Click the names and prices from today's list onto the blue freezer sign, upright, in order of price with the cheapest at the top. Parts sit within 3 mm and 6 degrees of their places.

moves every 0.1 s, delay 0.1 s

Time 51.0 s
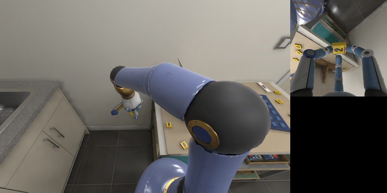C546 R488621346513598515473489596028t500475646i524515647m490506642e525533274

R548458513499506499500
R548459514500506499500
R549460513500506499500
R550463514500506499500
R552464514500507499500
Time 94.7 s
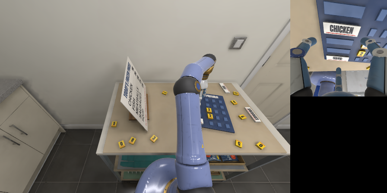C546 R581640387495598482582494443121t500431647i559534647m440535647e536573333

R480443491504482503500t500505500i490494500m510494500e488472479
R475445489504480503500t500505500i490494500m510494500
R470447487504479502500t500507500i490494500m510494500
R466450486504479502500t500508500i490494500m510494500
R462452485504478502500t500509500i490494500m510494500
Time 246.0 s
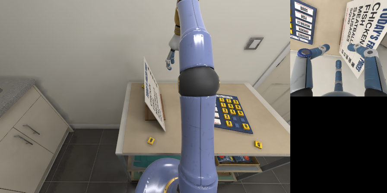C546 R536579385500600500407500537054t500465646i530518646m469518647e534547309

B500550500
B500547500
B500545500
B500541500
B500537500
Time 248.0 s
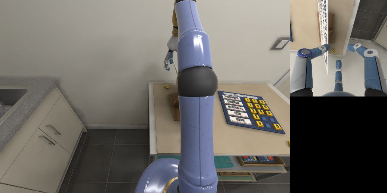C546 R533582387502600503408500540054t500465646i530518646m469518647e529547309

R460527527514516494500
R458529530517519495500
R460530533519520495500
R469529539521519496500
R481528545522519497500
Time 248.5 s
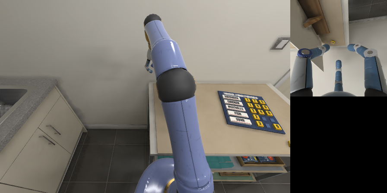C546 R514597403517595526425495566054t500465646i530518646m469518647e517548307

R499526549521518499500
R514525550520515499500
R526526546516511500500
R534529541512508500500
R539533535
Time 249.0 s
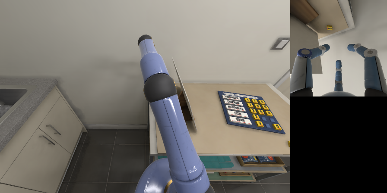C546 R519611428529583548444474579054t500465646i530518646m469518647e509558316

R541536529503501500500
R540540523
R538546519
R532552514
R525554510
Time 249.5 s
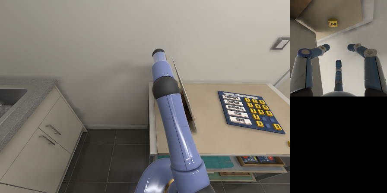C546 R539633441530581550446471579054t500465646i530518646m469518647e516569328

R517550506e501520512
R511543503
R505530501
R502517500
R501508500
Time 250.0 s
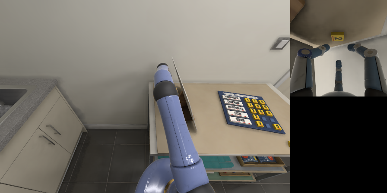C546 R545654443530581550446471579054t500465646i530518646m469518647e518579334

R500504500
hold
hold
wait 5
R502506501
R503513503499500500500
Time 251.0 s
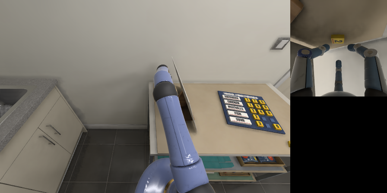C546 R545656443530581550446471579054t500465646i530518646m469518647e518580334

R503515502
R502512501t500502500i498499500m503498500
R501507500i497498500m504498499
R500505500t500506499i493495498m508495498
Rt500501500i499499500m501499500
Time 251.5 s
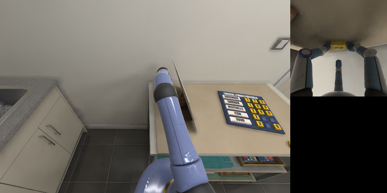C546 R546662444530582550446472579051t500467646i529517646m471517647e518584336

Rt500504499i496498499m504497499
Rt500501501i500500501m500500501
Rt500507501i495497501m503499501
Rt500509501i497498501m503499501
Rt500499500i501500500m504498500
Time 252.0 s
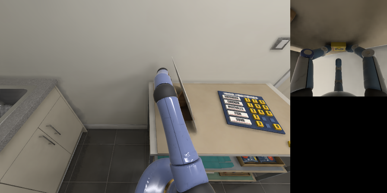C546 R546662444530581550446472579042t500471647i525515646m476514646e518584336

Rm504497500
Rt500505498i496496498m502499499
Rt500511497i491494497m505497497
Rt500514497i487492496m509495496
Rt500511497i487490495m508495496
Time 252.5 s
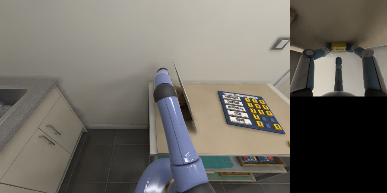C546 R546662444530582550446472579035t500474646i524516646m481511645e518584336

Ri488488495m505497498
Ri491487495
hold
hold
R500492500
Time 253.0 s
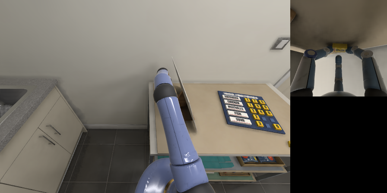C546 R546662444530581550446472579028t500476647i521517646m488507642e518584336

R500483498500501500500i492486495
R498473493500506500500
R493469486500512500500
R485472469500521500500
R479479453500528500500
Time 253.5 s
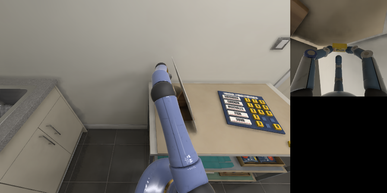C546 R544651440536581546456471585028t500476647i521517646m488507642e515579333

R476487444500531500500
R477492443500530500500
R481494453500523500500
R486494466499515499500t500511496i492486495
R493496482499508499500
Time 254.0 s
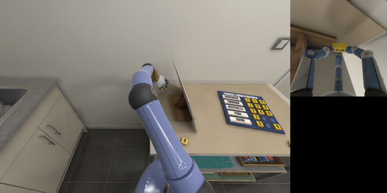C546 R534645413552581527498470595028t500476647i521517646m488507642e496571320

hold
R500500499499502500500
hold
hold
Ri492485495 B500501500
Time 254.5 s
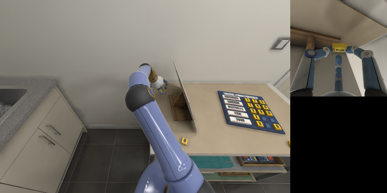C546 R533644410554581523503471596028t500476647i522517646m488507642e494570317

B500507500
B499518501
B499527501
R498500499 B499529501
B500523501
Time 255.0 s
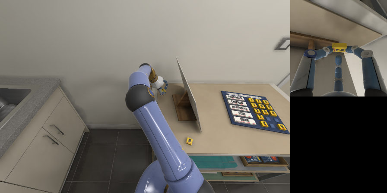C546 R533644410554581523503471596028t500475647i523516647m488507642e496570318

B500512501
hold
hold
hold
hold
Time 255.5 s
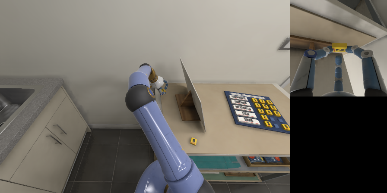C546 R533645410554581523504471596028t500475647i523516647m488507642e494570318

hold
R506485493500501500500
R512469487500502500500
R515455481500502500500
R514448478500503500500
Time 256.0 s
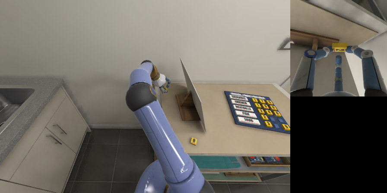C546 R536636406554581522505471595028t500475647i523516647m488507642e495566315

R514443477500504500500
R513443478500504500500
R514443478499505500500
R514443477499505499500
R516444477499505499500
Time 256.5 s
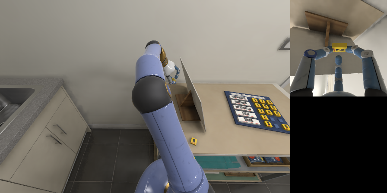C546 R543607395555581519511470595028t500475647i523516647m488507642e502551303

R519446476499505500500e512486485
R525450475500505500500
R532456474500505499500
R544470475499506499500
R552484477499506499500
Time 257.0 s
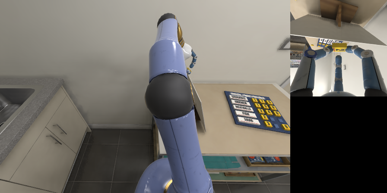C546 R556581382556581515518470594028t500476647i523516647m488507642e510542293

R557496479499506500500
R559501480500506500500
R560505482500505499500
R560507483500505499500
R560509484500505499500
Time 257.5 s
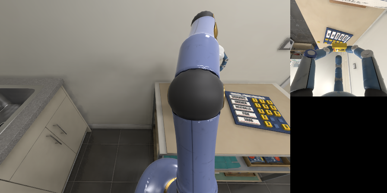C546 R587581371557581508528471592028t500475647i523516647m488507642e521538290

R559510485500505500500
R559512486500505500500
R559513486500505499500e515508520
R559514487500505499500
R559515488500505499500
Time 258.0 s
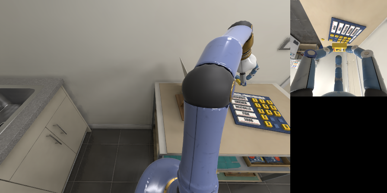C546 R618587362558582502537472589028t500476647i523516647m488507642e529539297

R560517488501505499500
R559520488501505499500
R557521489501505499500
R557523490500504499500
R557526491500504500500
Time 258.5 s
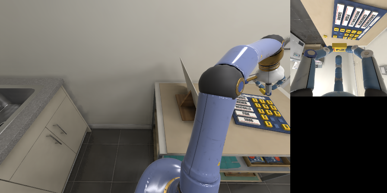C546 R649597355558581496546471584028t500476647i523516647m488507642e545547309

R556528491501504500500
R555530492501504499500
R553532492501504499500
R551536493500504499500
R549540493500504499500
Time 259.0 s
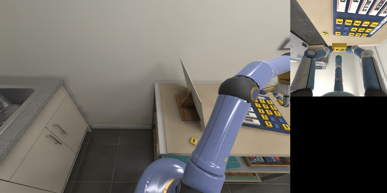C546 R678612350557582491553472580028t500476647i523516647m488507642e567561316

R546543494501503499500
R542547495501503499500
R536552496501503499500
R529555498501502500500
R520551499501502500500
